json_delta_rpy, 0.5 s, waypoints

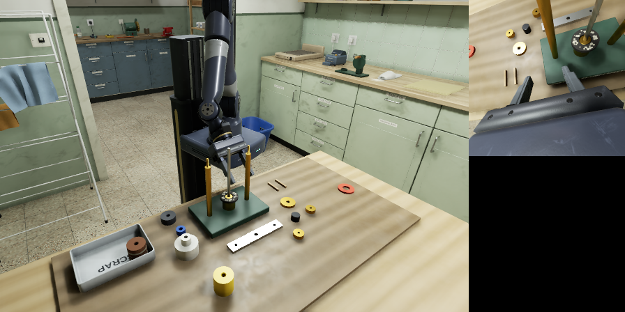R 373 -252 890, 70 -11 -70, -16 -99 0, 62. Base. Camera 849 -804 1360, -59 65 -48, 73 68 1

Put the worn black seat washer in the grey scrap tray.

{"arm": {"position": {"x": 0.6, "y": -83.9, "z": 12.8}, "rotation": {"roll": 0.1, "pitch": 0.2, "yaw": -2.2}}}
